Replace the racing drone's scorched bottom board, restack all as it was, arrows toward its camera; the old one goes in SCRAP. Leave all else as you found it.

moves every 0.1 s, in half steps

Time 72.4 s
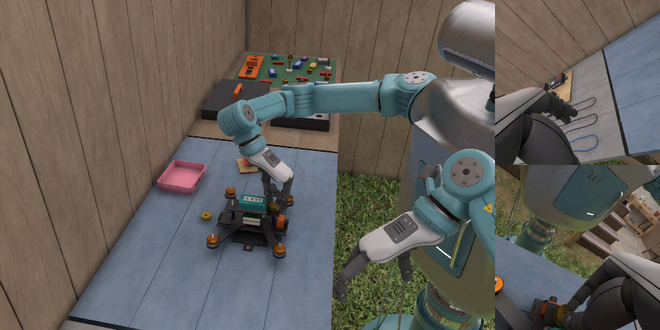C534 R516656447498600501578502438000t513534625i516553625m506544575e536620514 L549629361500600500597500525096t515512623i521394624m504394625e596608303

R498500500498618500500t502503499
R498498498498600500500
R500496498496554499500t502502500i500501501
hold
hold
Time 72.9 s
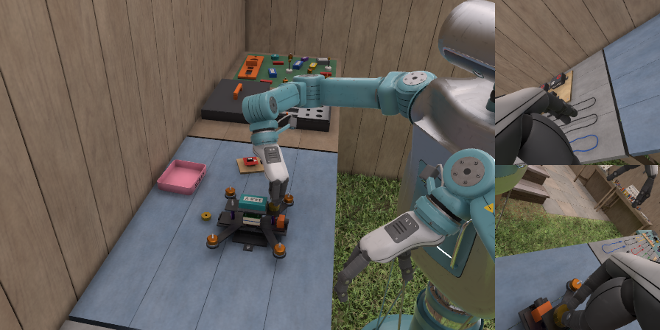C534 R516655447499600501523501403000t515537624i516556626m506544575e544621528 L549629361500600500597500525096t515512623i521394624m504394625e596608303

hold
R498502500502544500500
R496502499502590500500
R498500500500606500500
R500498500498606500500
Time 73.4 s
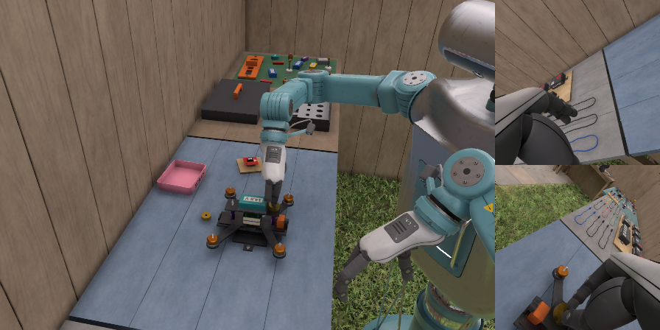C534 R516656447500600503473502404000t515538625i516556626m506544575e548619534 L549629361500600500597500525096t515512623i521394624m504394625e596608303

R498500500498606500500
R498500500498608500500
R498498500500612502500
R498498502500618502500
R498502500500604502500
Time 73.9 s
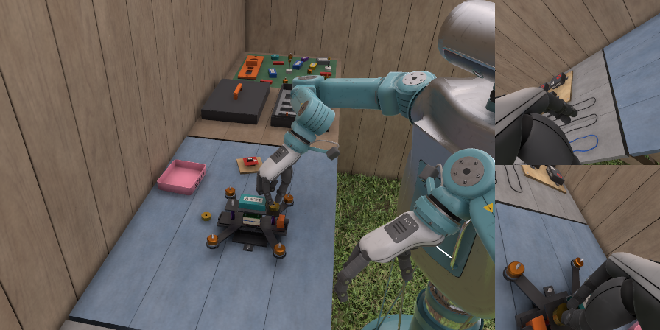C534 R516656447502600500404502471000t515538625i516556626m506544575e543623526 L549629361500600500597500525096t515512623i521394624m504394625e596608303

R498512500500558502500
R498516500502502500500
R500512502502440498500
R502512500503398496500e548490576
R502512500502384498500t499500500
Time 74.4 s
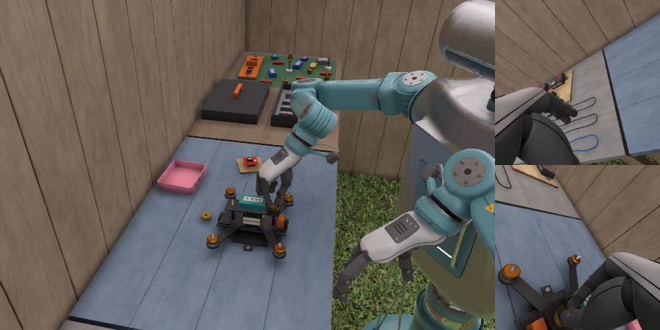C534 R515656446501600501409501458000t517538624i516555626m506544575e545623528 L549629361500600500597500525096t515512623i521394624m504394625e596608303

R502512502500386498500t498500500i500501500
R502512502500390498500
R502512502500392498500t497499500
R502512502500392498500i499501500
R500512502500390498500
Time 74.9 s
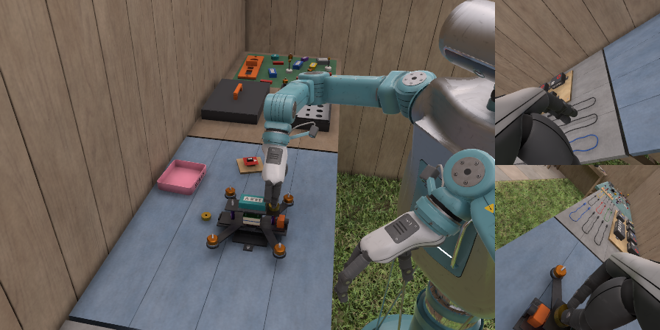C534 R516656446500600502485502401000t516538624i516556626m506544575e547621533 L549629361500600500597500525096t515512623i521394624m504394625e596608303

R499512504500386498500
R499512504500380498500
R500512502500376500500t498498500e448496414
R500512502500376500500i500499499e450486408
R500506502502408498500
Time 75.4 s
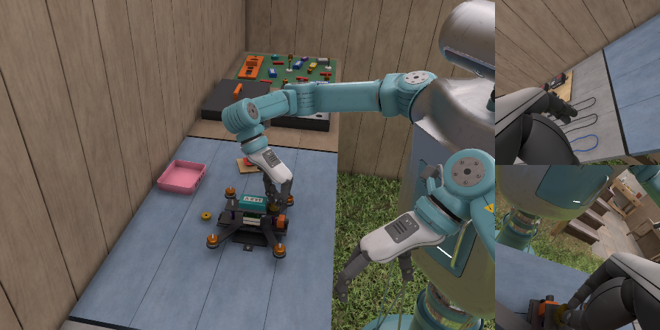C534 R516656446498600500580502440000t515538624i516556625m506544575e536621514 L549629361500600500597500525096t515512623i521394624m504394625e596608303

R500496502502456498500
R498492502500518500500i500499500
R498494500498576502500t500499501
R498498500500610500500t501500501
R498500500498620500500t501501500
